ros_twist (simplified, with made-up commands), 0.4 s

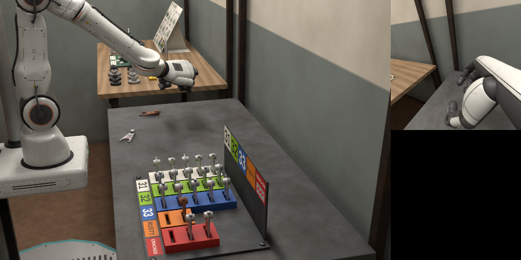R 551 276 137, 3 69 -72, 98 12 16, 29, tips 23 31 156, 23 102 157, 9 62 105, -14 57 94, -30 56 85. Base. Camera 290 -1461 665, 17 91 -38, 98 -20 -2

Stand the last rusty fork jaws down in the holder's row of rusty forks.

twist: {linear: {x: -0.070, y: 0.080, z: -0.065}, angular: {x: -0.28, y: -0.14, z: 1.00}}
gripper: {position: 0.029}
thumb: {thumb_x: 0.000, thumb_y: 0.000, thumb_z: 0.000}
index: {index_x: 0.000, index_y: 0.000, index_z: 0.000}
middle: {middle_x: 0.000, middle_y: 0.000, middle_z: 0.000}
ring: {ring_x: 0.000, ring_y: 0.000, ring_z: 0.000}
little: {little_x: 0.000, little_y: 0.000, little_z: 0.000}
cmd_vel: {linear: {x: 0.000, y: 0.000}, angular: {z: 0.000}}
